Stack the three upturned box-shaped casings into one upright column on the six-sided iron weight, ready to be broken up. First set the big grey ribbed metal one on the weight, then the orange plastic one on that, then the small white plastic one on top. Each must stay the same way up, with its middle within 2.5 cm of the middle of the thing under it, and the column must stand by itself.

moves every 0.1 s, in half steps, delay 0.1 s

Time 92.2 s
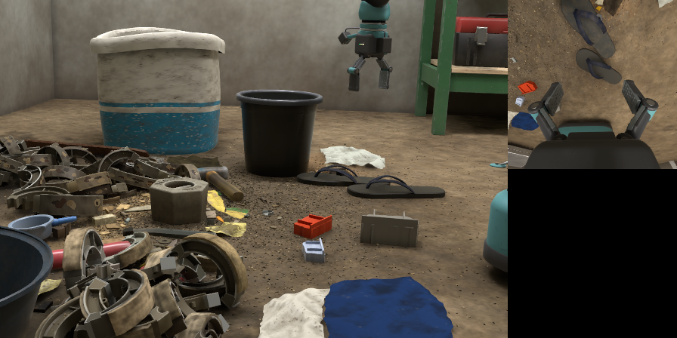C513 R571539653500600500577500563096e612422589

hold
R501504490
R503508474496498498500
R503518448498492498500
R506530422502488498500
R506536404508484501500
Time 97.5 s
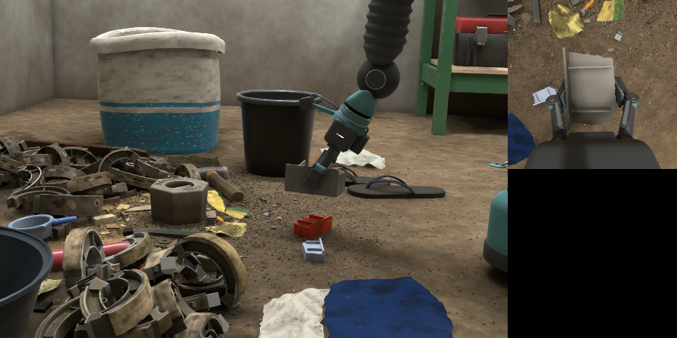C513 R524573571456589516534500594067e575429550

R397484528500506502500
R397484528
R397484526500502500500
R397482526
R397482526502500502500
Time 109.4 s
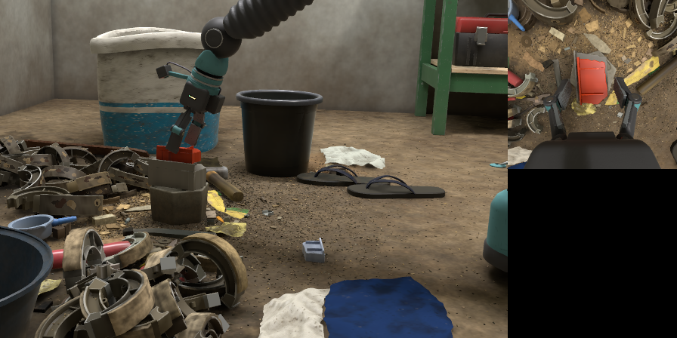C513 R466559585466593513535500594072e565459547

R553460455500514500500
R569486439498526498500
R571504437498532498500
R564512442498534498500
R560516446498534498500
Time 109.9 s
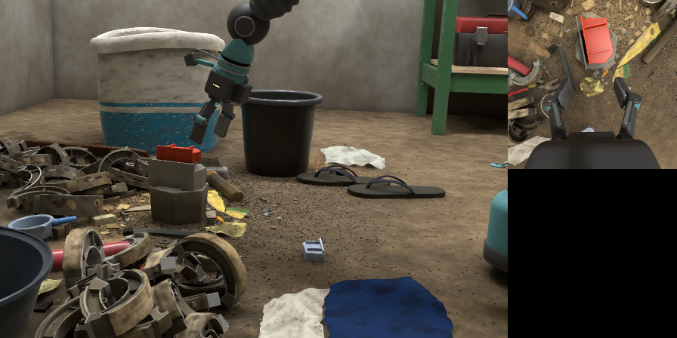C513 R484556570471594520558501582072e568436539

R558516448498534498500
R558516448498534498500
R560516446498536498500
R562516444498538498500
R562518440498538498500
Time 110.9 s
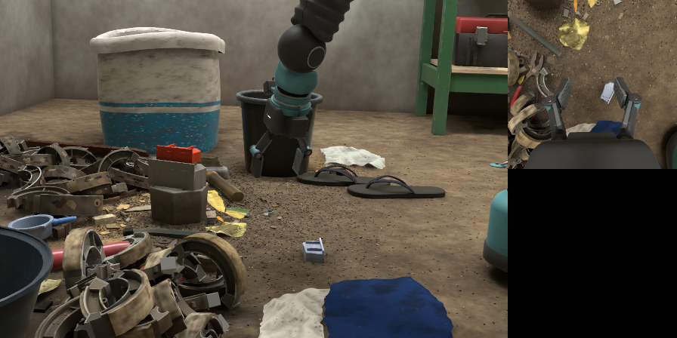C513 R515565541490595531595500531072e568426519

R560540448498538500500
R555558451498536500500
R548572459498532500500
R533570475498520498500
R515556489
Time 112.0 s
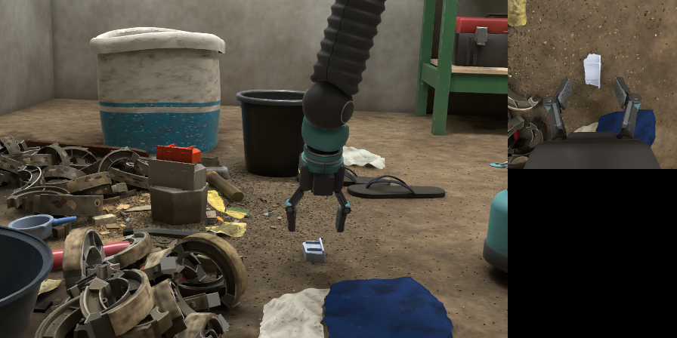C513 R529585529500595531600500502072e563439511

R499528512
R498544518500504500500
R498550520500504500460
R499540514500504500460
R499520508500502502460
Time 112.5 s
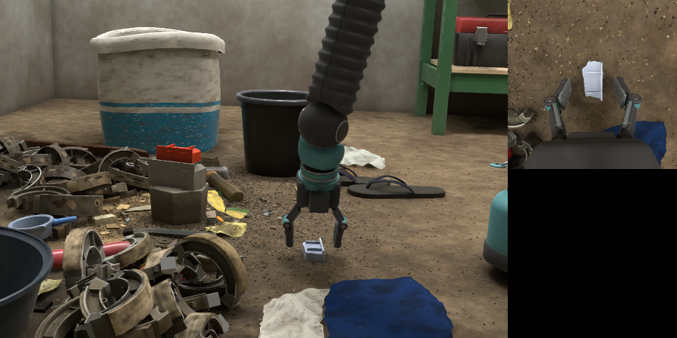C513 R529595533501595531600499499072e560449514

hold
R500502500500500500463
hold
hold
hold
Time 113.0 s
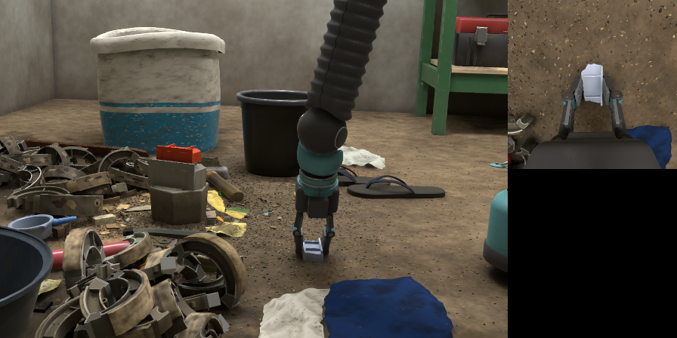C513 R528596533501595531600500498033e560449514

R502500500498500500494
hold
R500500500500500500500
R500500500
hold
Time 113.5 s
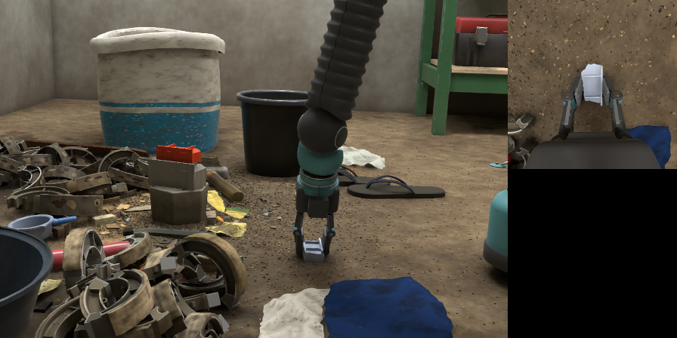C513 R528596533501595531600500498033e560449514

R500496500
R500484500
R500466500
R498434500500496500500
R498408502500490500500
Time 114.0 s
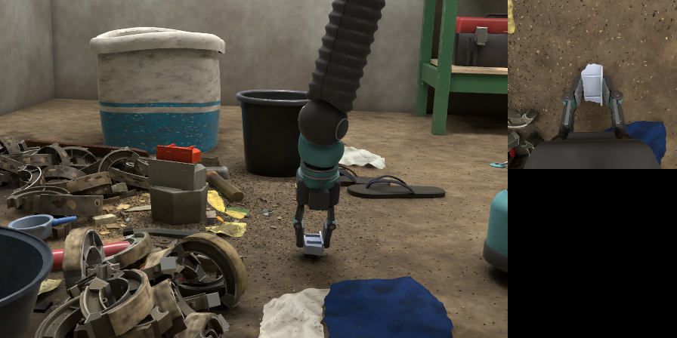C513 R528588533500595531600500499033e562442514

R491398507500480500500
R482402514500470500500
R467414527500464500500
R454428538500464498500
R443446548500464498500
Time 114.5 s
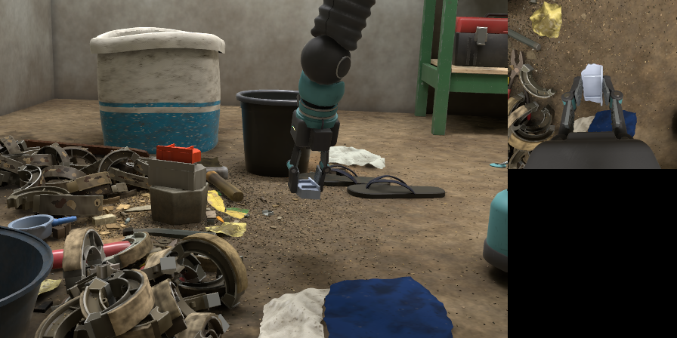C513 R522564539492595530597500526033e570423518

R434458554500462500500
R430470559500460500500
R427476561500460500500
R430480559500462502500
R432482557502464502500
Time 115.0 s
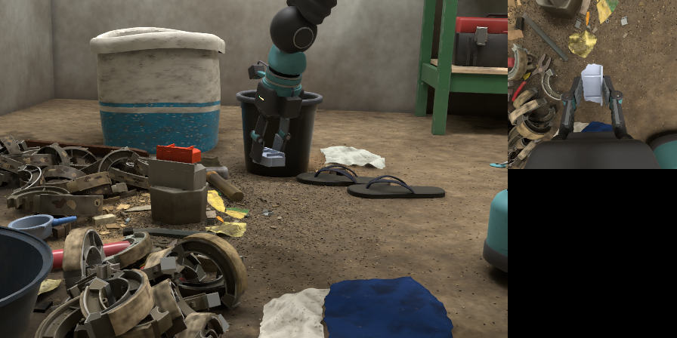C513 R504556554483595525582500557033e571424528

R432482555502464502500
R434482554500464500500
R432482555500464500500
R432482557500464500500
R430482559500462502500
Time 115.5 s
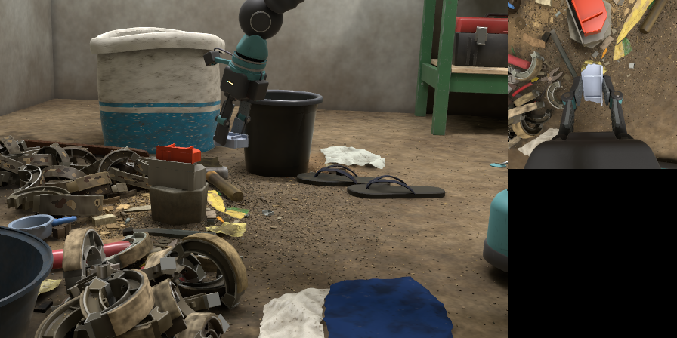C513 R485552569476595518560500580033e569432538

R427480561502462502500
R425486563502466500500
R425494563500472500500
R441510550500482502500
R458522534
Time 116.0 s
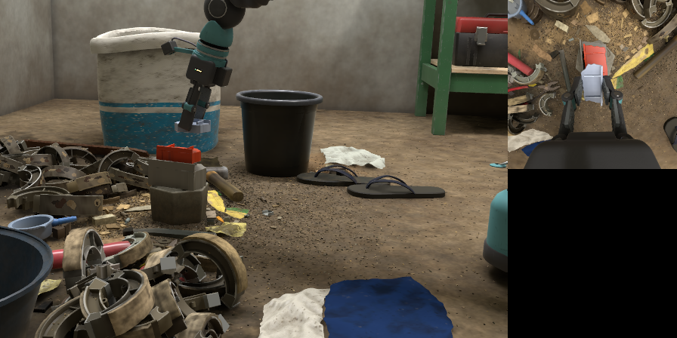C513 R467550584472595511536500593033e566454547

R478520516
R493510505
R498500502
hold
hold
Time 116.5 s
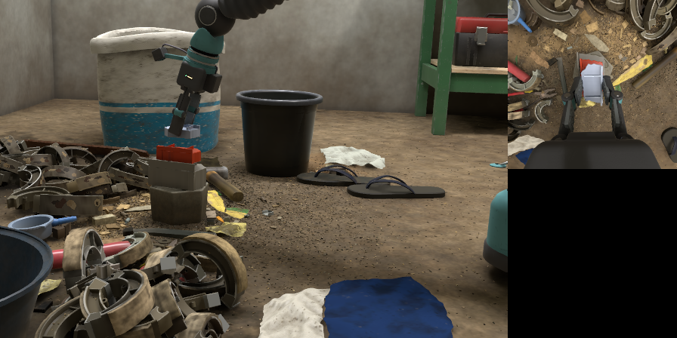C513 R464553586471595511536500593033e565462548

hold
R502512500
R502524500
R500528500
R500520500500500500523
R500510500
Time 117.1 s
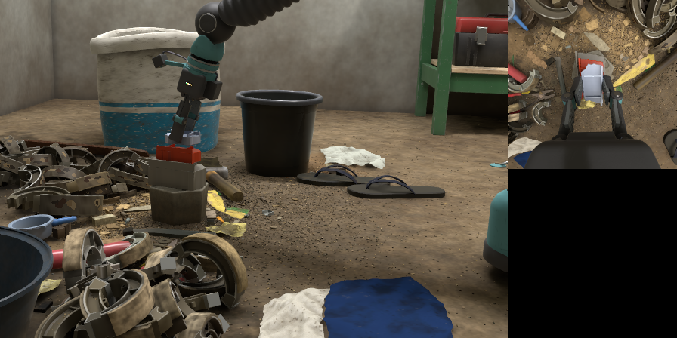C513 R464557586471595511536500593033e565465548

hold
hold
hold
hold
hold
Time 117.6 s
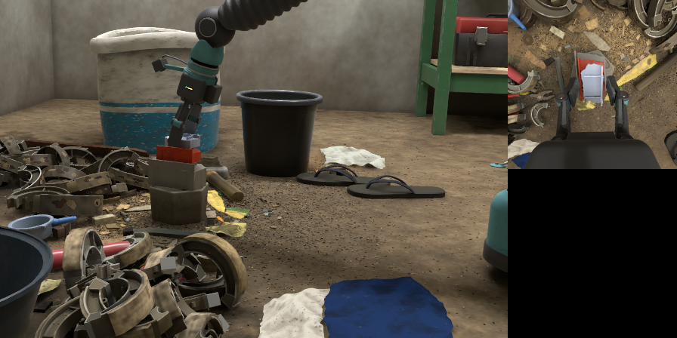C513 R464558586471595511536500593057e565466548

hold
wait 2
R502482500500500500539
R506460499
R515428493
R527412489
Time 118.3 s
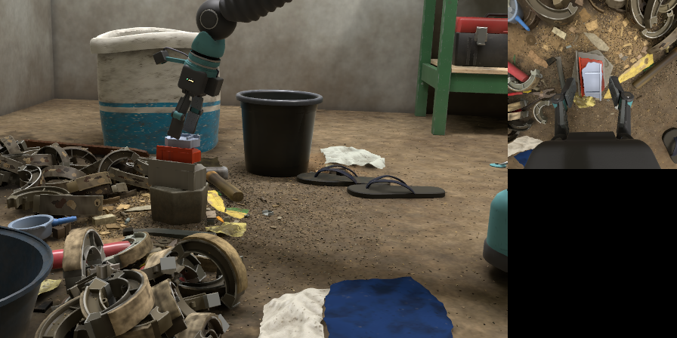C513 R467548585471595511536500593063e565456548

R533416487
R535440488
R523468490
R510488497
R502500500
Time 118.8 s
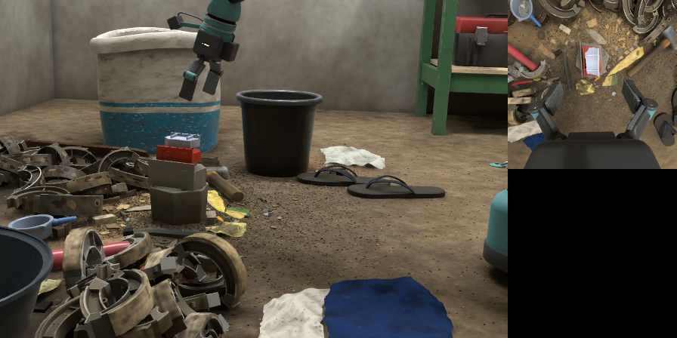C513 R473537583471595511536500593096e570437546

hold
hold
hold
hold
hold
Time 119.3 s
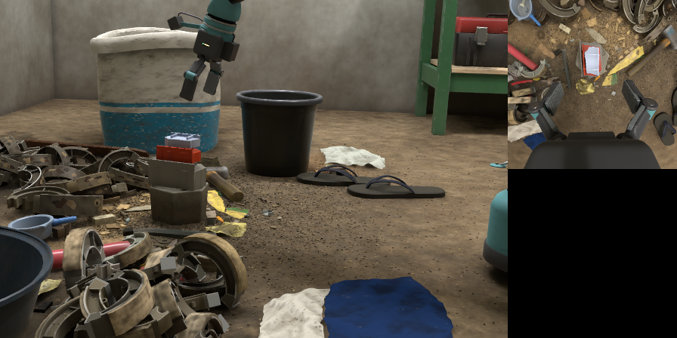C513 R473537583471595511536500593096e570437546

hold
hold
hold
hold
hold
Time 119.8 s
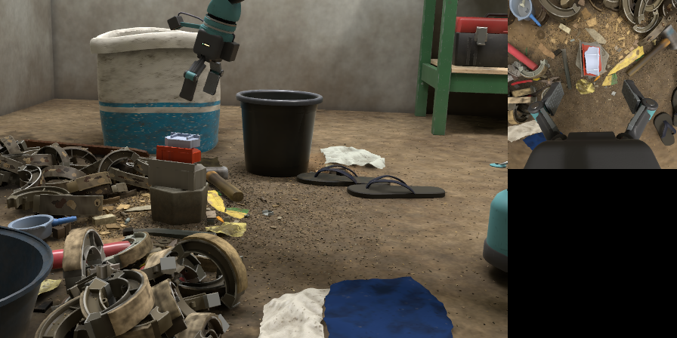C513 R473537583471595511536500593096e570437546

done
